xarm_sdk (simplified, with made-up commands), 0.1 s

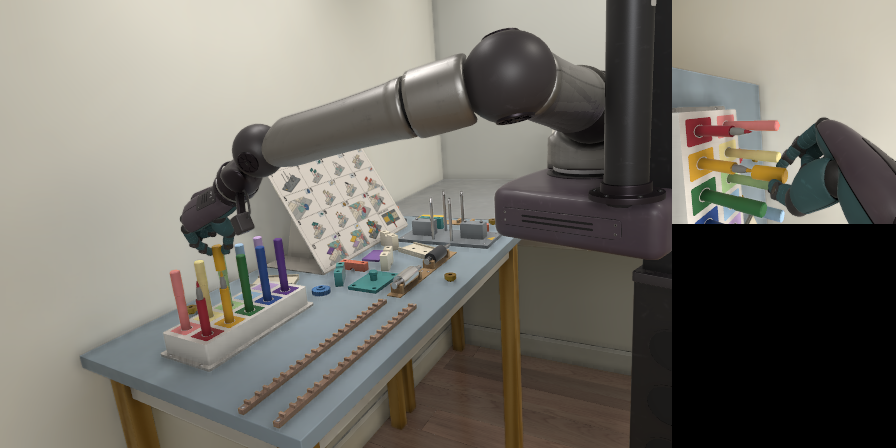R 461 513 183, 50 -36 -79, 61 80 2, 5, tips 17 33 124, 16 59 125, 7 45 63, -10 43 56, -22 42 51. Base. Camera -356 853 420, 78 -58 -25, -61 -78 -11
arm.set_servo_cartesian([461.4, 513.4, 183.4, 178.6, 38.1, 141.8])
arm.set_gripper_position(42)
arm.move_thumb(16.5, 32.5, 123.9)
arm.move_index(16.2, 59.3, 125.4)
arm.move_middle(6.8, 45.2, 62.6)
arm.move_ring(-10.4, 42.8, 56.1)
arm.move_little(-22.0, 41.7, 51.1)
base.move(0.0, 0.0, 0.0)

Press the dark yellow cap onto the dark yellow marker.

arm.set_servo_cartesian([462.1, 513.7, 164.7, 177.7, 38.0, 141.3])
arm.set_gripper_position(0)
arm.move_thumb(19.5, 58.2, 114.0)
arm.move_index(21.3, 33.3, 113.4)
arm.move_middle(6.7, 44.6, 63.2)
arm.move_ring(-10.7, 43.1, 56.1)
arm.move_little(-21.4, 41.2, 51.4)
